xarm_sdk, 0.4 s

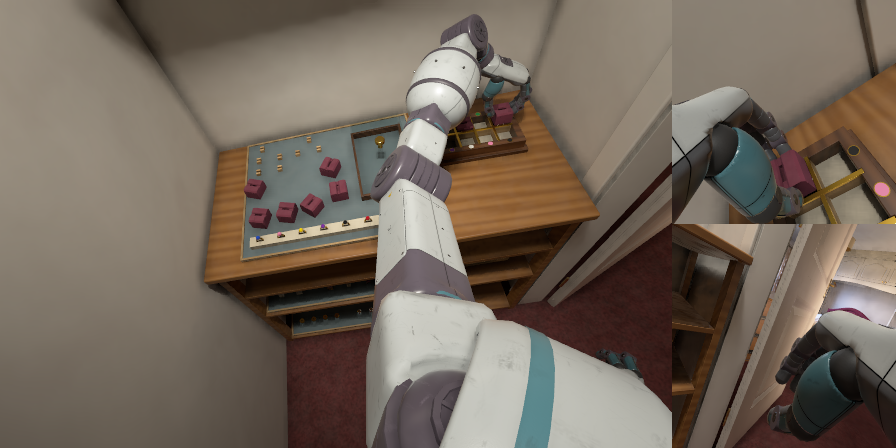R 428 -70 623, 56 13 -82, 83 -17 53, 30, tips 21 33 154, 30 83 155, 6 83 154. L 919 359 880, 2 -6 -100, -56 82 -6, 40, tips 22 -26 153, 30 -87 155, 6 -87 155. Base. Camera 61 249 1604, 38 40 -83, 51 -84 -18
right.set_servo_cartesian([428.2, -69.6, 623.5, 147.0, -11.5, 85.7])
right.set_gripper_position(212)
right.move_thumb(21.0, 33.0, 153.7)
right.move_index(29.7, 83.5, 155.0)
right.move_middle(5.9, 82.9, 154.3)
left.set_servo_cartesian([919.3, 359.4, 880.2, -176.6, -1.0, -145.7])
left.set_gripper_position(287)
left.move_thumb(21.9, -26.3, 153.2)
left.move_index(30.1, -86.7, 154.6)
left.move_middle(5.5, -87.0, 154.6)
base.move(0.0, 0.0, 0.0)

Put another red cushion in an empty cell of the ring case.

right.set_servo_cartesian([428.2, -69.7, 623.5, 147.0, -11.5, 85.7])
right.move_thumb(20.9, 33.1, 153.8)
right.move_index(29.7, 83.1, 154.6)
right.move_middle(5.9, 83.0, 154.3)
left.set_servo_cartesian([919.1, 359.2, 870.8, -176.7, -1.0, -145.6])
left.set_gripper_position(180)
left.move_thumb(23.4, -43.7, 150.0)
left.move_index(29.9, -75.4, 152.3)
left.move_middle(5.7, -81.4, 153.0)
base.move(0.0, 0.1, 0.0)
